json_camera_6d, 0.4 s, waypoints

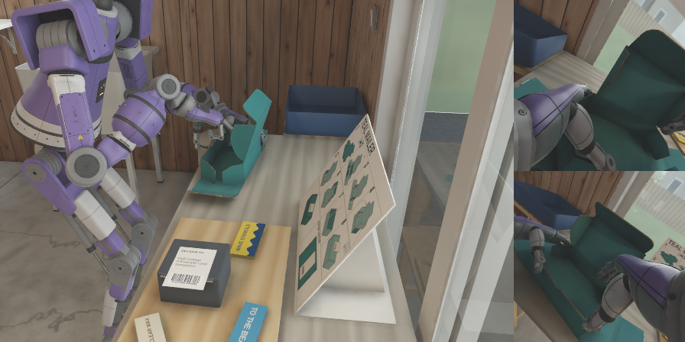R -126 -82 1306, 10 84 54, 99 -16 6, 84, tips 15 -2 125, 24 96 126, 6 96 125, -10 41 66. L -57 -98 1448, 6 82 -57, -98 -4 -17, 96, tips 18 36 107, 21 -123 111, 4 -130 109, -12 -131 104. Base. Camera 646, 1 -88 -47
{"right": {"position": [-0.126, -0.082, 1.306], "rotation": [-0.133, -0.525, 0.840, 0.986, -0.155, 0.059], "gripper": 0.084, "thumb": [0.015, -0.002, 0.125], "index": [0.024, 0.096, 0.126], "middle": [0.006, 0.096, 0.125], "ring": [-0.010, 0.041, 0.066]}, "left": {"position": [-0.057, -0.098, 1.448], "rotation": [0.166, -0.568, -0.806, -0.984, -0.045, -0.171], "gripper": 0.096, "thumb": [0.018, 0.036, 0.107], "index": [0.021, -0.123, 0.111], "middle": [0.004, -0.130, 0.109], "ring": [-0.012, -0.131, 0.104]}, "base": [0.000, 0.000, 0.000]}

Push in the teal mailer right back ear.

{"right": {"position": [-0.125, -0.029, 1.237], "rotation": [0.142, -0.569, 0.810, 0.985, -0.001, -0.174], "gripper": 0.084, "thumb": [0.015, -0.002, 0.125], "index": [0.024, 0.096, 0.126], "middle": [0.006, 0.096, 0.125], "ring": [-0.010, 0.040, 0.065]}, "left": {"position": [-0.058, -0.088, 1.451], "rotation": [0.134, -0.564, -0.815, -0.989, -0.024, -0.146], "gripper": 0.096, "thumb": [0.001, 0.034, 0.106], "index": [0.021, -0.127, 0.109], "middle": [0.004, -0.130, 0.109], "ring": [-0.012, -0.131, 0.104]}, "base": [0.000, 0.000, 0.000]}
